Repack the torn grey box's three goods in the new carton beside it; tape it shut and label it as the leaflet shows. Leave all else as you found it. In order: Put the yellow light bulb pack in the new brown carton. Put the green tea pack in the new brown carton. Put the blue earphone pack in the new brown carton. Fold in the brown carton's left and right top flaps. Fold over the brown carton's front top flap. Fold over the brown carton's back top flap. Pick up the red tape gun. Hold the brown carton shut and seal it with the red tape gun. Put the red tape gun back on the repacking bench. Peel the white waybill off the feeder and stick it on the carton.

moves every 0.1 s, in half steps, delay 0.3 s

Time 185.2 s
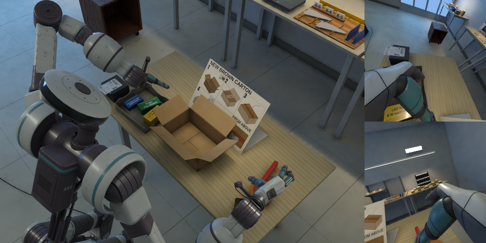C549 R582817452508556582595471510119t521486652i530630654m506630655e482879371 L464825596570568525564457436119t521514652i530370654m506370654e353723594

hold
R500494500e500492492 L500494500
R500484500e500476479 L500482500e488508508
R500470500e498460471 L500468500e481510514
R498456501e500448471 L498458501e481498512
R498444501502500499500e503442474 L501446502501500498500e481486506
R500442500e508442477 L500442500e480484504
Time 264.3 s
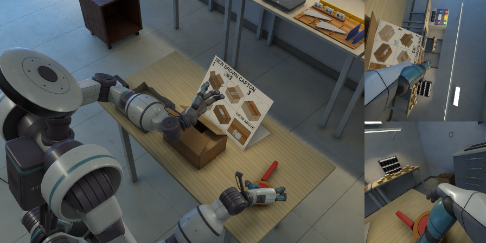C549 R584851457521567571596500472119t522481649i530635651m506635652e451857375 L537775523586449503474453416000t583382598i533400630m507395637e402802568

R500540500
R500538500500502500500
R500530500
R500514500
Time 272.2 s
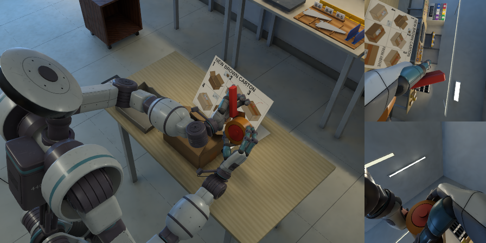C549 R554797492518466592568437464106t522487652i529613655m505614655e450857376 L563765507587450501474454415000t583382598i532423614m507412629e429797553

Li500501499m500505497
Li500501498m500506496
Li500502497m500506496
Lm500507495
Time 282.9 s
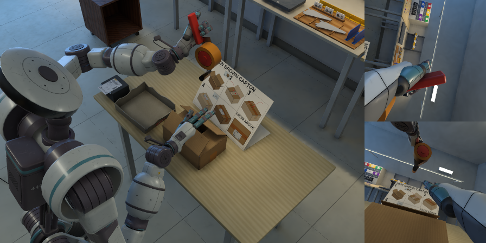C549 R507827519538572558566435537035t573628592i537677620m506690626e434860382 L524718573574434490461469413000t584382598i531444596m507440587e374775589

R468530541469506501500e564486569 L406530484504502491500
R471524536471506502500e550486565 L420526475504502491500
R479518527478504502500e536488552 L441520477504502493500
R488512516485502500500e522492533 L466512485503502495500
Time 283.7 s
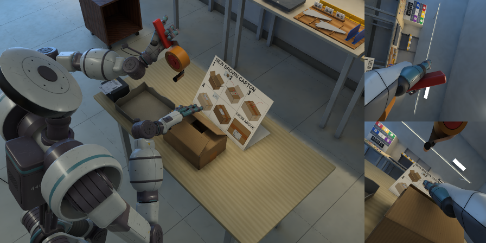C549 R495839532542589520570454555035t573628592i537677620m506690626e458856404 L490727576567427484456479413000t584382598i531444596m507440587e338778588

R498508501e510498493
R500526500e520496482
R499542496e511498474
R498550494500498500500
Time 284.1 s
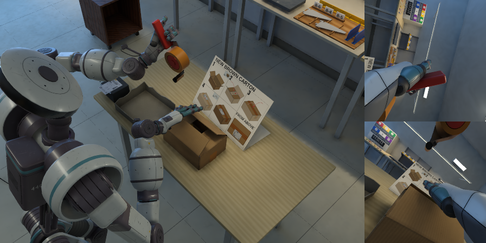C549 R495839532542589519570455555035t573628592i537677620m506690626e459856404 L490727575566427484455479413000t584382598i531444596m507440587e338778588

R493550492
R488548489
R488546489i500500499
R491544492e493502477
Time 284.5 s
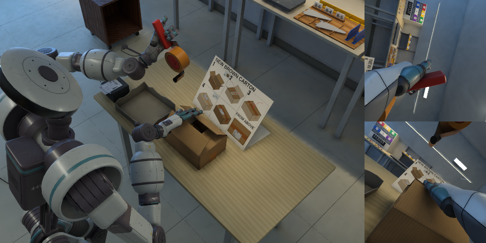C549 R495846532542589520570455555035t573628592i537677620m506690626e461856400 L490727575566427484455479413000t584382598i531444596m507440587e338778588

R494538495i500499501e497502484
R497532497t501499501e497502488
R499526498
Ri500497503
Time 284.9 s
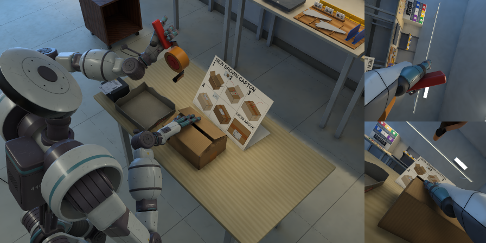C549 R492856530542588521570454555035t572629591i537678618m506690626e458857394 L490727575566427484455479413000t584382598i531444596m507440587e338778588

R500508500i501497504
Rt500498502i501497504
Ri501497504
Rt501498502i501496505
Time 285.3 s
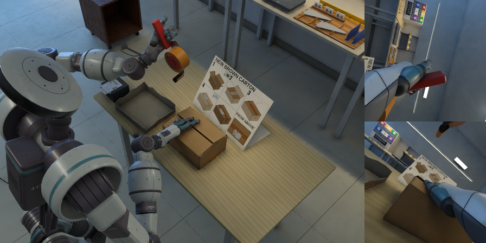C549 R492860530542588521569454555035t572629591i537679617m506690626e457857392 L490727575566427484455479413000t584382598i531444596m507440587e338778588

R502508499t502498502
Rt503498502
R502508499t503498502
R500508500
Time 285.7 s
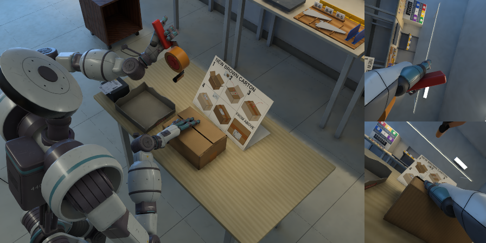C549 R492860530542588521570454555036t572628591i537678618m506690626e457857392 L490727575566427484455479413000t584382598i531444596m507440587e338778588

R500510500t500499502
Ri500497503
R502510499i500498502
Ri500497502
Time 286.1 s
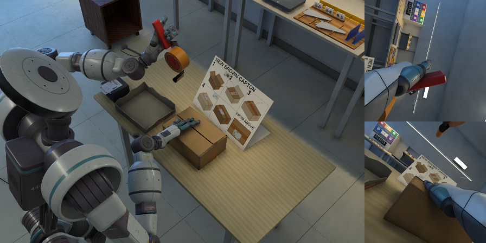C549 R492860530542588521570453555036t573628592i538678619m506690626e457857392 L490727575566427484455479413000t584382598i531444596m507440587e338778588

Rt500499501i501497503
R502508499496500501500
Rt500500501i501496505
Rt499500501i500496504
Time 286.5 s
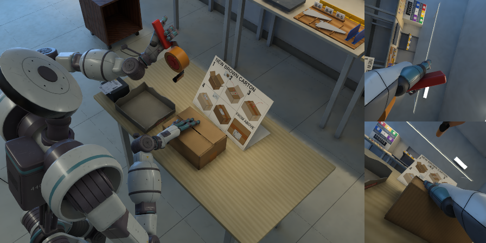C549 R492861530542588521570453555036t572628592i537678619m506690626e457857392 L490727575566427484455479413000t584382598i531444596m507440587e338778588

Rt499500501
R502510499t500499501
Rt501499501i500496505 Le502482506
Le501466510
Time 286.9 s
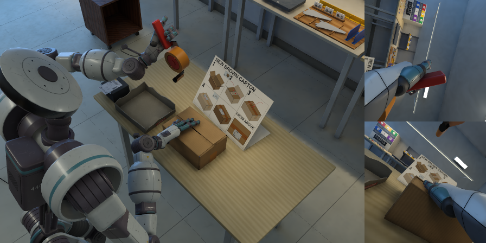C549 R492861530542588521570454555035t572628592i537677619m506690626e457857392 L490727575566427484455479413000t584382598i531444596m507440587e338778588

R502510499t500499501 Le501458512
Rt500499501i500497503 Le501458512
R502512499i500498503 Le503458510
Rt502499502i500498502 Le503460510
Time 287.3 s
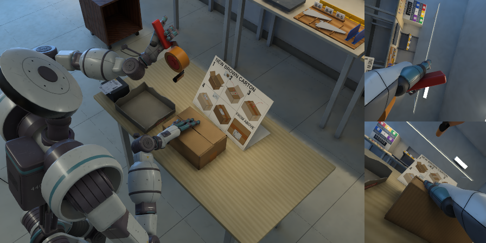C549 R492861530542588522570454555035t572628592i538676620m506690626e457857392 L490727575566427484455479413000t584382598i531444596m507440587e338775589

Ri500498502 Le505460509
Ri500498502 Le505462509
L502494499e504460507
Le506460507
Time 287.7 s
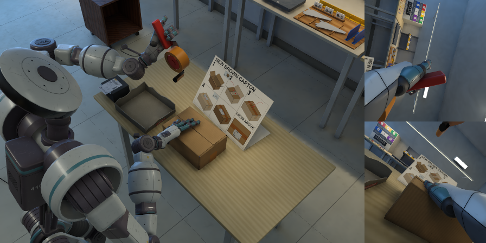C549 R492861530541588522570454555035t572628591i538677620m506690626e457857392 L490727575566427484455479413000t584382598i531444596m507440587e338766591

Le506460507
Rt500499501 Le506464505
Le507462504
Le507460504
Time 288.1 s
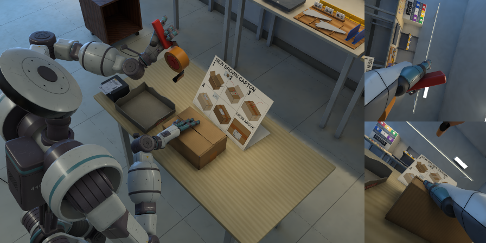C549 R492861530542588522570454554035t573628592i537677620m506690626e456857392 L490727575566427484455479413000t584382598i531444596m507440587e339756593

Ri501498502
R502512499t500499502
Rt499500502 Le502496499
hold
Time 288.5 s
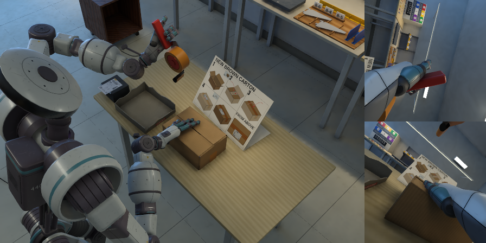C549 R492861530541588522570454554035t572628592i538677620m506690626e457857392 L490727575566427484456479413000t584382598i531444596m507440587e340750594

Rt500499501
Rt501499501
Rt500499501 L508498493500500500500
L519498478502500501500
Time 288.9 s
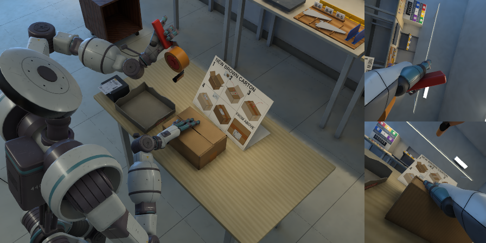C549 R491861530542588522570454554035t572628592i537677619m506690626e456857392 L489727575566427484456479413000t584382598i531444596m507440587e340749594

Rt500499501i500498503 L533498457506500505500e543494506
L548498436509500508500e562492507
Rt501499501 L557498423509498510500e576494505
Rt500499502 L559500416509498510500e584492503
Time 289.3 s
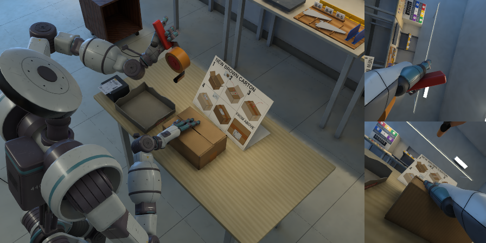C549 R492861530541588522570454554035t571628592i538677619m506690626e457857392 L491727573567427483456480413000t584382598i531444596m507440587e342749594

Ri499497503 L561500416509500510500e587492500
L561500416509500510500e590494495
Rt501499501 L559500416512500511500e591490490
L559498416512500511500e592486486
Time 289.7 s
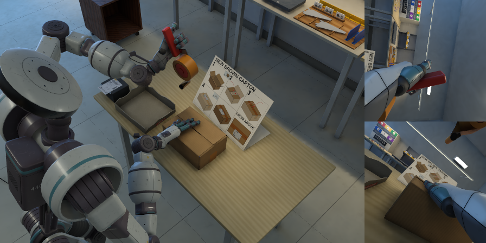C549 R492861530541588522570454555035t571628592i538678619m506690626e457857392 L502727557571433479458483411000t584382598i531444596m507440587e358748595

Rt502498501 L562502418510500512500e593488483
L562504418511500509500e596488478
Rt501499501 L562512420512498511500e594492473
Rt503498501 L563516421510498512500e593494469
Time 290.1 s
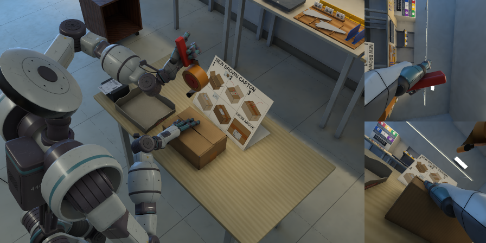C549 R492861530541588522570454555035t571628592i538678619m506690626e457857392 L515728539576441474459488410000t584382598i531444596m507440587e378746593

L561520424509500510500e590496466
Rt502499501 L562530426509500510500e589502462
L562532428509500510500e586504458
Rt501499501 L563538430509500510500e581508456
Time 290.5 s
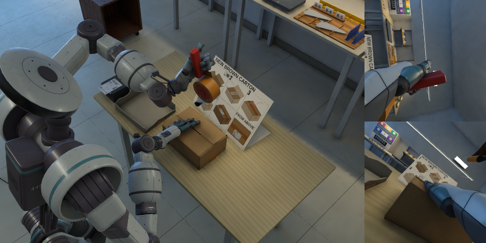C549 R492861530541588522570454555035t571628592i538677619m506690626e457857392 L529730521580449470461492408000t584382598i531444596m507440587e398744588

Rt498500501i499497504 L562542432509500510500e578510452
Rt496501501 L562542432509498510500e575510449
Rt495501501 L562546432509498510500e572514448
Rt495501501i499497503 L560548435509500510500e568518447
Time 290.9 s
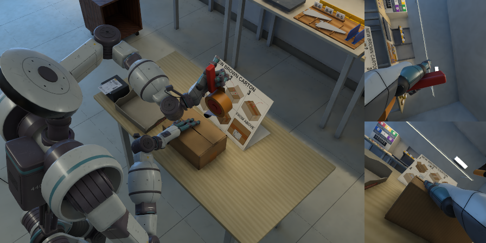C549 R492861530541588522570454555035t571628592i538678619m506690626e457857392 L542738505583456467461496408000t584382598i531444596m507440587e417746579

Ri500498502 L554560443507500510500e549558453
Rt499499501 L540574457506500507500e522608462
Ri500497504 L522590477504500505500e504608472
L507596494e497578482
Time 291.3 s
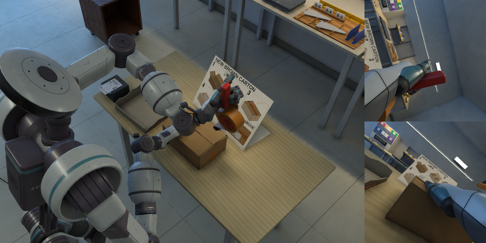C549 R491861530542588522570454555034t567630591i537678619m506690626e457857392 L556749490586463464462500408000t584382598i531444596m507440587e433750568

Ri500496504 L499582502e493548490
Rt501499502i500498502 L497568505e494534493
L497540505e495518497
Ri500497503 L499518502
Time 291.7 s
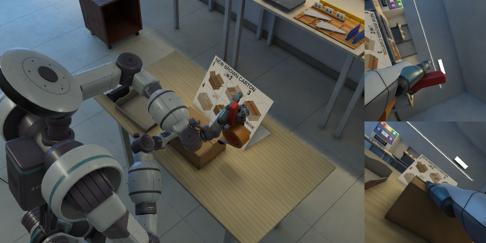C549 R492861530541588522570454555034t566629591i537678619m506690626e457857392 L562766483587466464462501408000t584382598i531444596m507440587e436770561

Rt499500501
Ri501496504 L502500501503500503500
Rt500500501
Rt500499501
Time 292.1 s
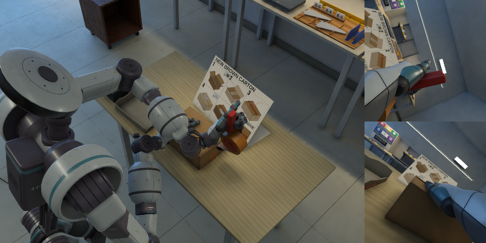C549 R492861530542588522570454555034t567629592i537678619m506690626e457857392 L561776484587466464462501408000t584382598i531444596m507440587e435776560

L500500500
L500502500
L501516502499504504500
L502536506499510504500e488506508
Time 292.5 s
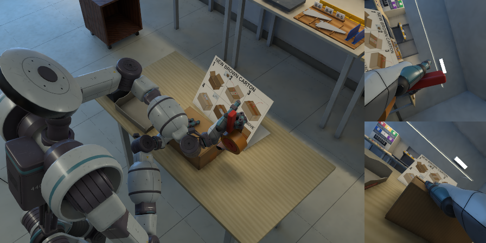C549 R492861530542588522570454555033t567630592i537677619m506690626e456857392 L561776484587467463462502408000t584382598i531444596m507440587e435775560

L502552508499514504500e484508511
L501558510498516507500e482510511
Ri499497503 L498558507500512506500e484512509
L498550507501508504500e488512503
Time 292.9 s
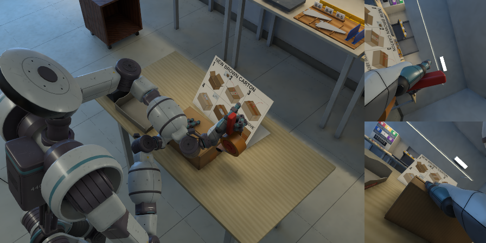C549 R492861530541588522570454555034t567629592i538677620m506690626e457857392 L561782484586468459457501410000t584382598i531444596m507440587e434776561

Rt500500501 L496546507501504504500e490514503
Ri499497504 L494544508502502506500e490514503
Ri499496504 L493530510504500507500e492502507
Ri500497504 L493510512508500506500e491488511
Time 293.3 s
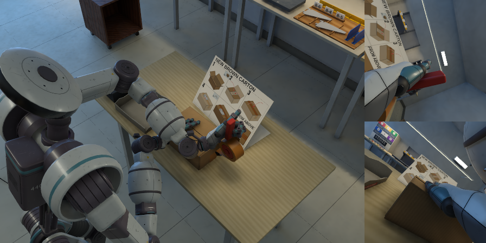C549 R492861530541588522570454555033t567629592i538677620m506690626e457857392 L561794485583470453450499413000t584382598i531444596m507440587e430780562

Rt500499501 L493504510509500508500e492480515
L493504510509500510500e492480515
L495502510509500510500e492478517
L495494510509502510500e494476516
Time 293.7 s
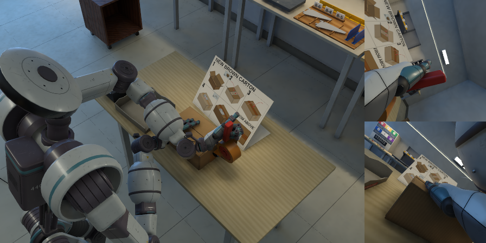C549 R492861530542588522570454555033t567630591i537677620m506690626e457857392 L559799487584474452450500413000t584382598i531444595m507440587e428781564

L493490506e496476514
Ri500498503 L497482505e497476511
L499486504e500478508
Ri500498502 Le500482506
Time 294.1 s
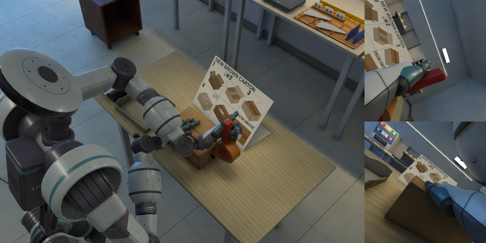C549 R492861530541588522570454555033t567630591i538677620m506690626e457857392 L558799488584478451450501414000t583381597i532444595m507441589e427779565

Ri499495505
Rt500499502
Ri500498501 L499498504
Ri500499501 L499490504
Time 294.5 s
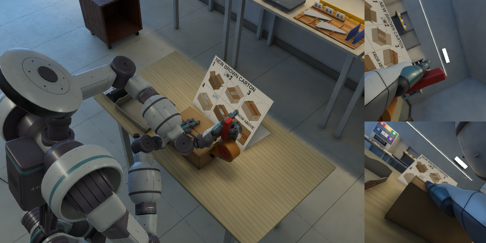C549 R492861530541588522570454555034t567630591i538677620m506690626e457857392 L558797488584478451450501414000t583381597i532444595m507441588e427777566

L497478505
Ri500498502 L497470505e499466511
L499468504e501464510
L499470504e501466510
